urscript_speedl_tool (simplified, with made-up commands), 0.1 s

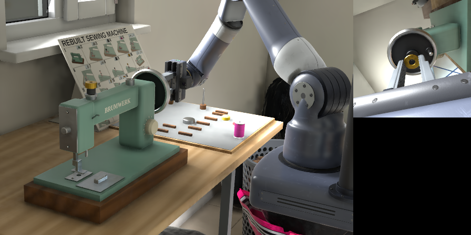R -34 372 1475, -46 0 -89, 0 100 0, 29. Base. Camera 558, 1 29 96, 100 -4 0

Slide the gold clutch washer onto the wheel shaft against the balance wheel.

speedl(in_tool([-0.007, 0.003, 0.014, 0.00, 0.00, 0.00]), a=5)
rq_move(254)
set_base([0.000, 0.000, 0.00])
